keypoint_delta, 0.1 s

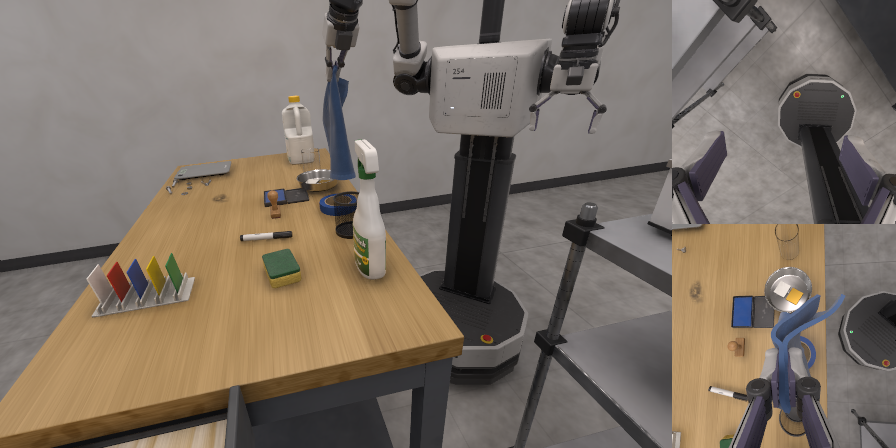R -12 49 930, -23 83 50, 96 11 25, 5. L 478 188 750, 0 100 0, -83 0 55, 96. Camera 1339, -3 45 89, 100 7 0

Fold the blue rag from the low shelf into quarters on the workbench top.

R470493486471497475457497482 L500500500
